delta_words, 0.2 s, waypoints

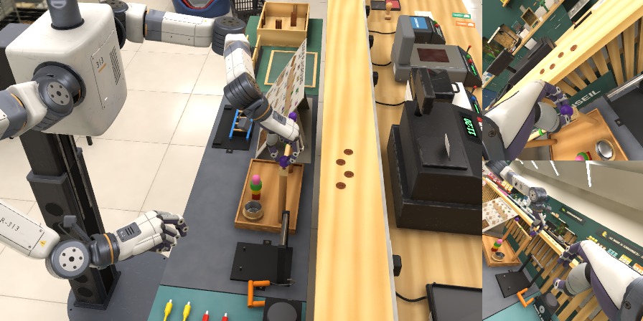R -160 775 686, 55 77 34, 65 -64 40, 30, tips 15 24 124, 24 69 125, 7 69 125, -10 41 66, -21 39 60. L 96 826 1007, 2 100 2, -99 2 15, 15, tips 15 -32 124, 25 -63 125, 6 -62 125, -10 -43 56, -22 -42 51. Camera 1887, -1 64 77, 100 2 0

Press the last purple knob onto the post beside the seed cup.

R right 0 open 1t500500500i500500500m500500500r500500500l500500500 L left 1 down 6 away 1 tipaway 0 close 15t502479492i498512496m500511495r500500500l500500500
